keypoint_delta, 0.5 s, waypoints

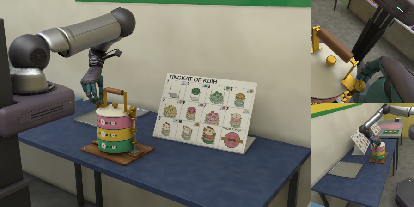R -241 450 1513, 15 99 -6, -37 0 -93, 28, tips 15 25 124, 24 69 126, 6 69 126, -10 40 61, -21 39 55. Base. Camera 659, 0 30 95, 100 1 0

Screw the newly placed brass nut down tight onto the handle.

R498499485468500532538499522t500500500i500499500m500500499r500500505l500500504 B500500500
